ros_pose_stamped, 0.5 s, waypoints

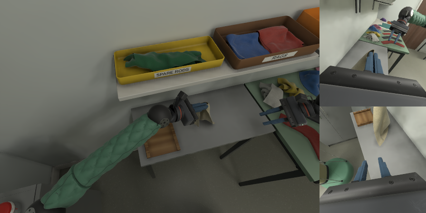R 613 -280 158, 19 71 -68, 98 -15 13, 32. L 705 -28 207, 16 -95 -27, -99 -16 -4, 2. Base. Camera 417 211 748, 52 -9 -85, -21 -98 -3
right_pose: {position: {x: 0.6131, y: -0.2804, z: 0.1577}, orientation: {x: -0.677, y: -0.616, z: -0.339, w: 0.216}}
right_gripper: {position: 0.0319}
left_pose: {position: {x: 0.7048, y: -0.0277, z: 0.2070}, orientation: {x: 0.598, y: -0.525, z: 0.471, w: 0.382}}
left_gripper: {position: 0.0017}
base: {forward: 0.0000, left: 0.0000, turn_left: 0.000}

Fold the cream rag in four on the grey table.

right_pose: {position: {x: 0.6171, y: -0.2496, z: 0.1649}, orientation: {x: -0.664, y: -0.610, z: -0.352, w: 0.253}}
right_gripper: {position: 0.0349}
left_pose: {position: {x: 0.6562, y: -0.0258, z: 0.2361}, orientation: {x: 0.635, y: -0.553, z: 0.438, w: 0.316}}
left_gripper: {position: 0.0003}
base: {forward: -0.0001, left: 0.0000, turn_left: 0.000}
